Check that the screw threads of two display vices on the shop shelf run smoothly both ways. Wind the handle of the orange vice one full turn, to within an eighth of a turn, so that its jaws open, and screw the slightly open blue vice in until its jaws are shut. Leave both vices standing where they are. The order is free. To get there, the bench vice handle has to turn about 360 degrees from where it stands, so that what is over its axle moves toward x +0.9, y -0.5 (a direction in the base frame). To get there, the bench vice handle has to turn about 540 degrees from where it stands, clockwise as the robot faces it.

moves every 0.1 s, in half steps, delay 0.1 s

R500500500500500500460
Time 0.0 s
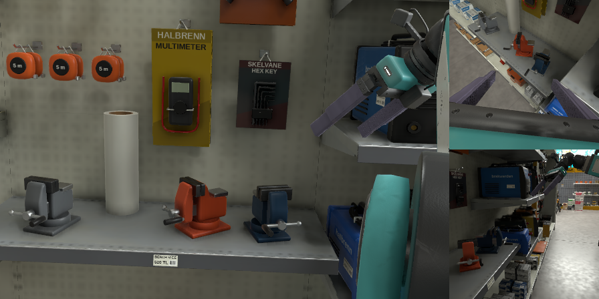C512 R552534460449568553578511561128e579494400

R499506504503496495460
R496514507507488487460
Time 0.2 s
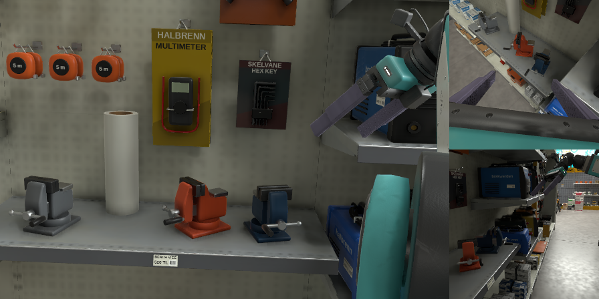C512 R552534460449568553578510561128e579494400

R491524512512478476460
R487532517517470467460
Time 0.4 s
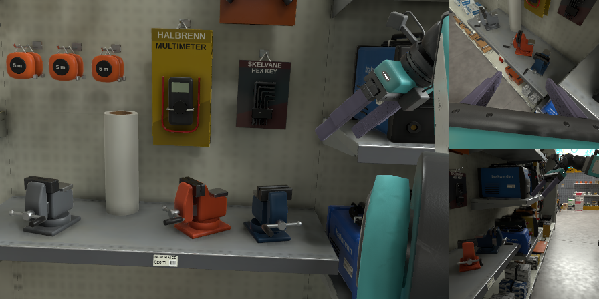C512 R552537461451570552573501568088e577495402

R487540519521462460460
R484544523524456454460
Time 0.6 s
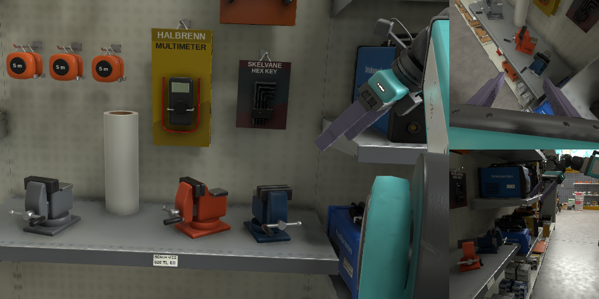C512 R550540463453572552566490574088e576496403

R482546522524452453460
R482548522522450454460
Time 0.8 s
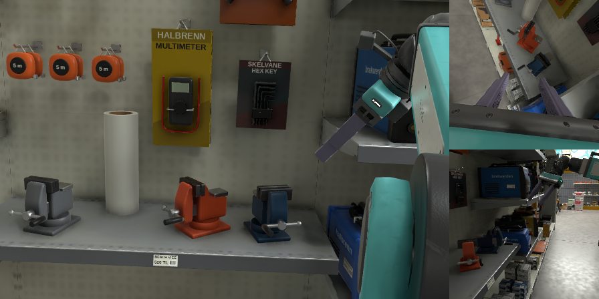C512 R549545465457575551549472582058e573498406

R484546521520448454472
R482544520520448454500
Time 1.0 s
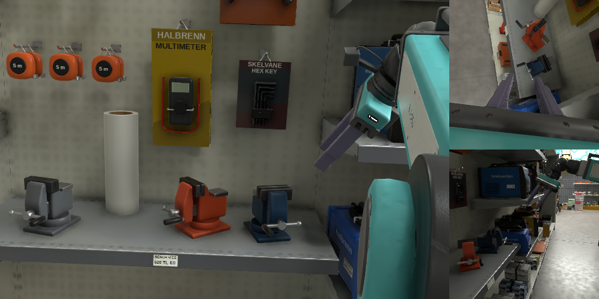C512 R547551468462578549521456587048e567501410

R481544520520448454500
R482542520520448455500
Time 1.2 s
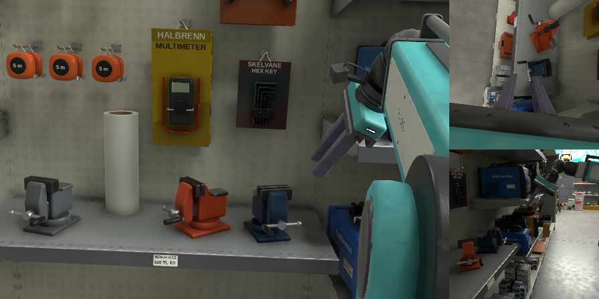C512 R545555469465580548503450586021e565503411

R481542520520446455500
R481542520518446455500
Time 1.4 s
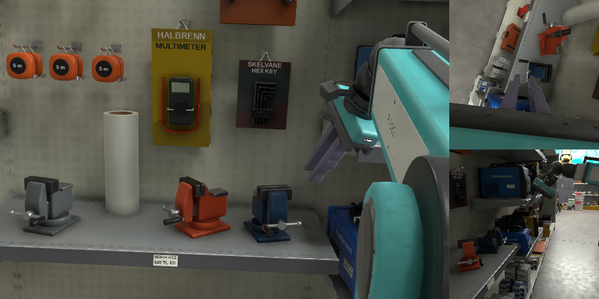C512 R543559472469582547478445581020e561505414

R481540518515446456500
R479540517515444456500
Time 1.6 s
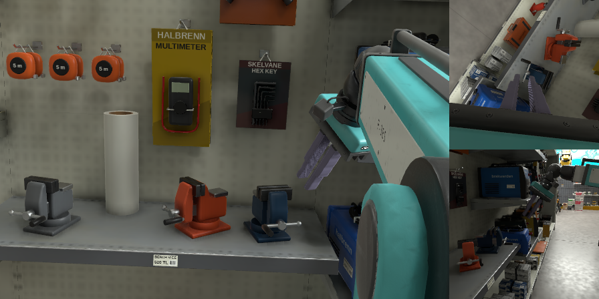C512 R541564474473584547454446570020e557508416

R479540519515444456500
R477540519513444456500
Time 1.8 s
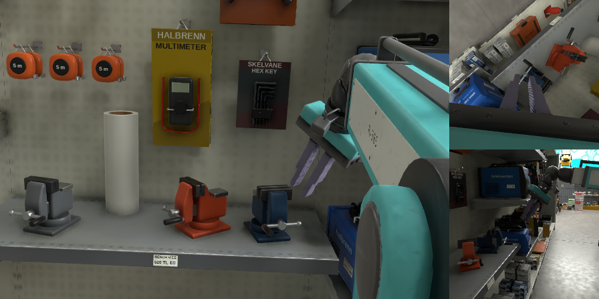C512 R538569476478586547428453551020e551512418

R477540519511444457500
R477540519511444457500
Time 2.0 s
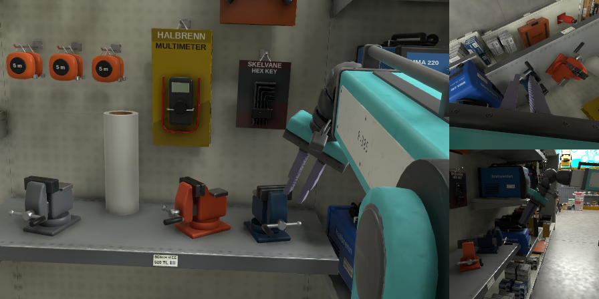C512 R536573478482587546412464533020e547515421

R477542519511442457500
R474542520511442457500
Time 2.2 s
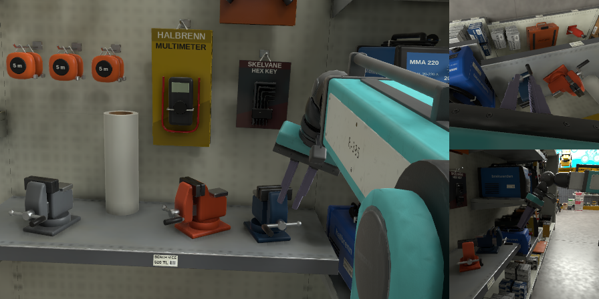C512 R534577480485587547405474517020e545516422

R475544518508448461500
R477542519506456467500
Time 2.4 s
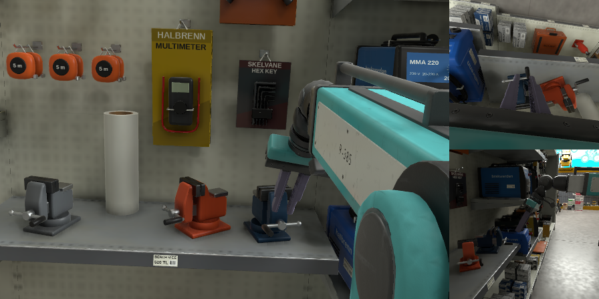C512 R531581482489587547401489496020e540520423

R483538516506468477500
R488530514503480486500
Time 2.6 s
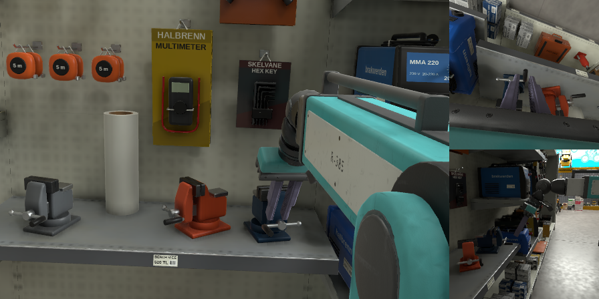C512 R528587484492587548402502479020e535525425

R494520509501490494500
R497508503500496498500
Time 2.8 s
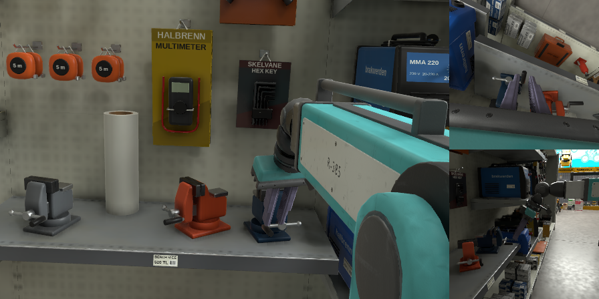C512 R528589485492587548403505475020e535528426

hold
hold
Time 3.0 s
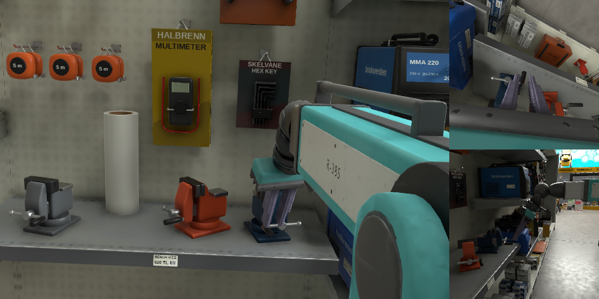C512 R528590485492587548404505474020e534528426

hold
R499516510
R497534520
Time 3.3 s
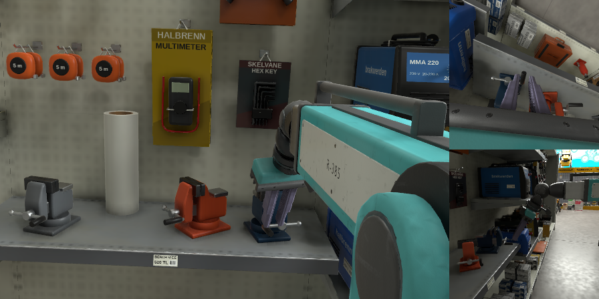C512 R528590485492587548403505474020e534528426

R496546526
R495546528
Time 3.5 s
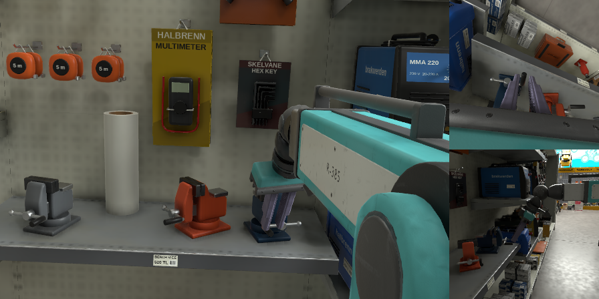C512 R527593487492587548403505474020e534531428

R497540522
R498530516
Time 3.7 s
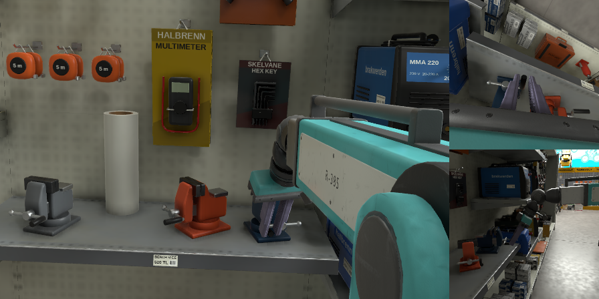C512 R527598490492587548403505474020e534535431

R502510509
R505490503
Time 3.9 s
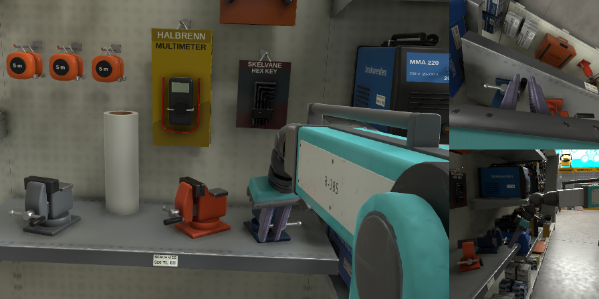C512 R527601492492587548403505474020e534538433

R508472502
R508460502501500496500
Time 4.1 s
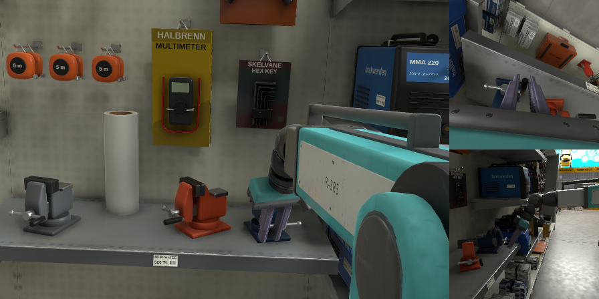C512 R527600492492587548403505474020e534536434

R514454503502500492500
R519452505502500490500
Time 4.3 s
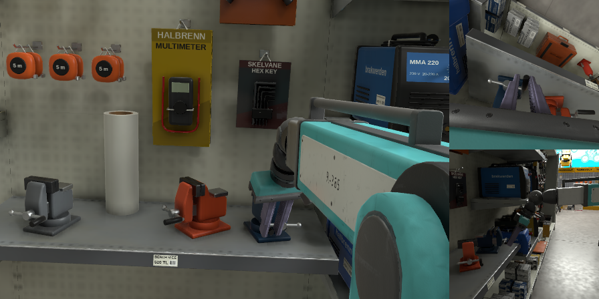C512 R528597492493587548404506474020e534534434

R527458507503500488500
R532462510503502488500
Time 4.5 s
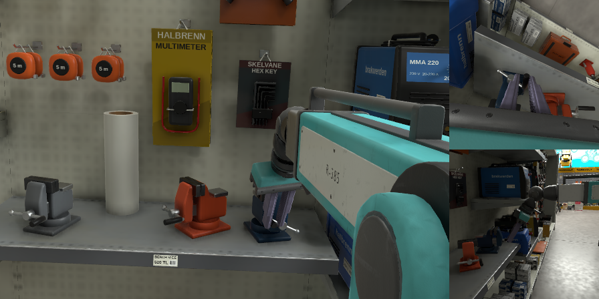C512 R529592493495587549404509474020e534530434

R536470511503502486500
R538478512504500483500
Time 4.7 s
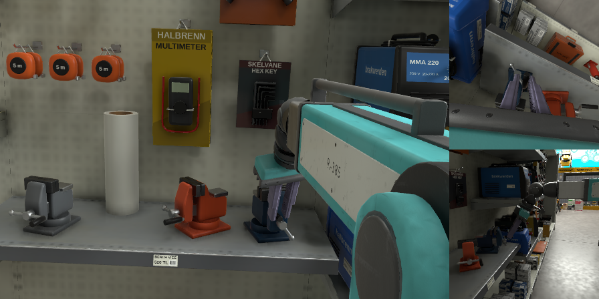C512 R534587494500587550404515475020e535525434

R540490512505500479500
R544500513506500477500
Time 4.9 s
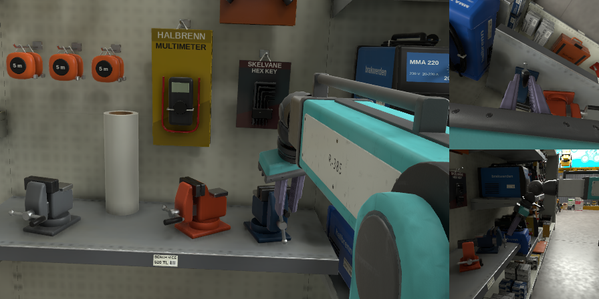C512 R537585495504586551405520475020e535525434

R545512511506500475500
R541520510506500477500
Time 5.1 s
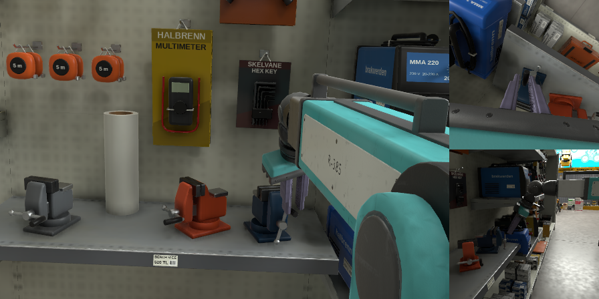C512 R543585497513584553408530476020e534527434

R531530508505500481500
R523538508503500486500
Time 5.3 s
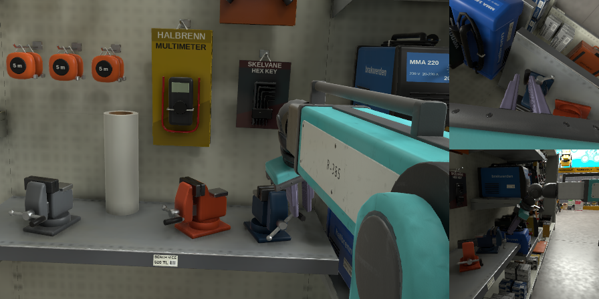C512 R547588498520581555411538476020e534531434

R509542504
R498542500500500500500
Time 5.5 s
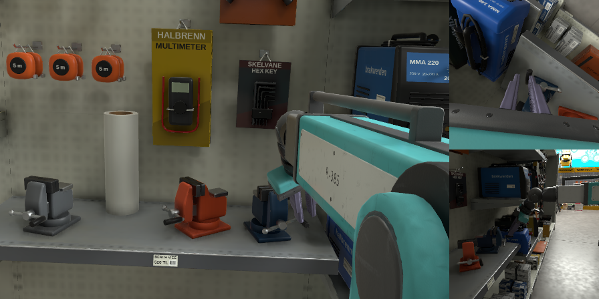C512 R549592498523580556412542477020e534536434

R486536497499500506500
R479530495497500512500
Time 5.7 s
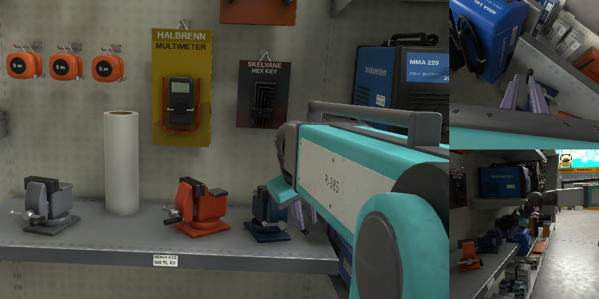C512 R548595498523579556412542477020e534537434

R475524494497500514500
R475524494497500514500
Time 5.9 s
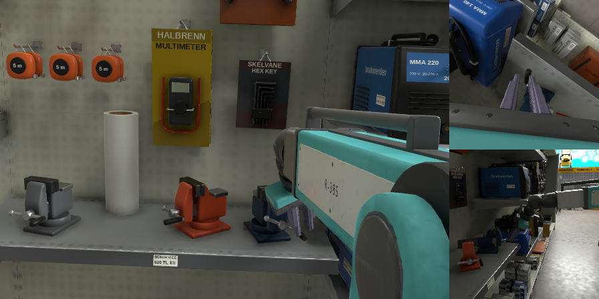C512 R546599498519581555410537476020e534540434

R475528494497500514500
R474534496496500516500
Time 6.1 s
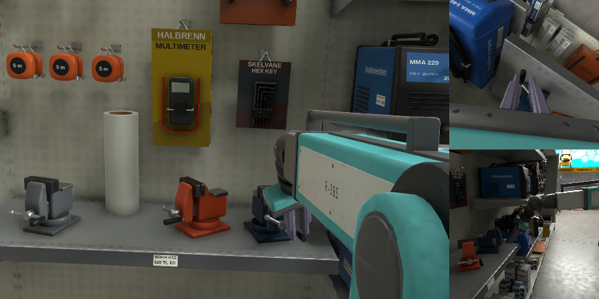C512 R543602497515583554409533476020e534541434

R470532495496500517500
R465526493495500519500
